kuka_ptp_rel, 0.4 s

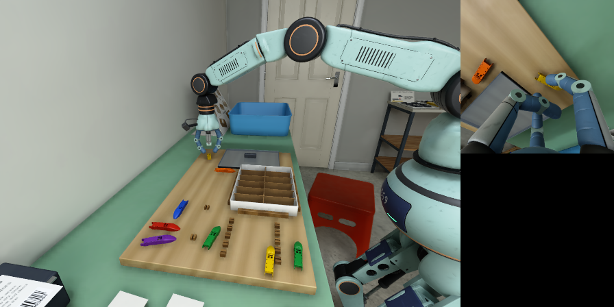R joints 13 59 49 2 65 56, 640 -157 864, -1 0 -100, 34 -94 -1, 35, tips 0 27 106, 21 12 146, -21 12 147. Torso joints 274. Base. Camera 378 592 1181, 21 -90 -39, -97 -22 -2

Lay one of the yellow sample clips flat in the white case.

PTP_REL {A1 0.03, A2 0.65, A3 -0.98, A4 0.00, A5 0.34, A6 -0.02}
GRIP(35.1)
